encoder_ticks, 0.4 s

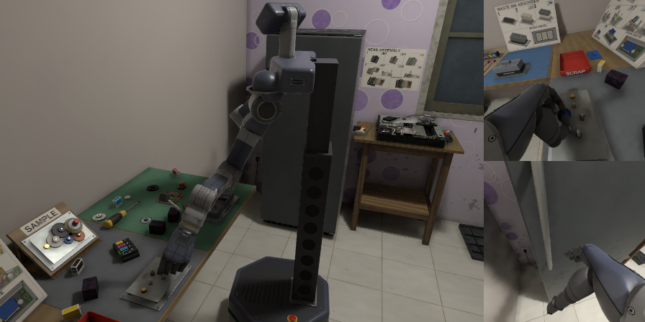R joints 36 50 71 85 -36 -55 31, 180 -765 136, 40 -36 -84, -67 -75 0, 96, tips 15 -12 123, 21 106 124, 4 106 125, -13 107 122, -28 104 102. L joints 16 27 69 90 -7 -59 14, 306 644 48, 44 5 -90, 10 -99 0, 2, tips 18 -34 106, 18 -58 107, 6 -44 67, -10 -41 61, -22 -40 55. Torso joints 633. Base. Camera -71 1358 733, 18 -90 -40, -98 -20 1
2458,2616,2854,3013,1644,1425,2398,96,15,-12,123,21,106,124,4,106,125,-13,107,122,-28,104,102,2230,2353,2839,3077,1964,1380,2203,2,18,-34,106,18,-58,107,6,-44,67,-10,-41,61,-22,-40,55,633,0,0,2048

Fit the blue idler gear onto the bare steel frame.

2458,2616,2854,3013,1643,1425,2398,96,15,-12,123,21,106,124,4,106,125,-13,107,122,-28,104,102,2223,2349,2841,3073,1959,1390,2212,1,19,-37,105,19,-56,107,6,-44,67,-10,-41,61,-21,-40,54,633,0,0,2048
